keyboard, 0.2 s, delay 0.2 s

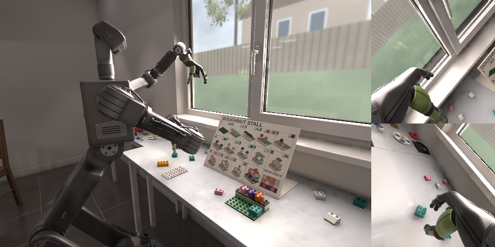R -69 413 1112, 0 100 -1, 34 1 94, 44, tips 15 17 125, 23 76 126, 6 76 125, -10 40 66, -22 39 60. L 71 18 1228, 0 100 0, -93 0 -36, 96, tips 15 12 123, 24 -105 124, 6 -106 125, -10 -40 67, -21 -39 60. Base. Camera 1234, -1 22 97, 100 3 0

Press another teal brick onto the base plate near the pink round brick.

R> a2 f5 w2 q1 x1
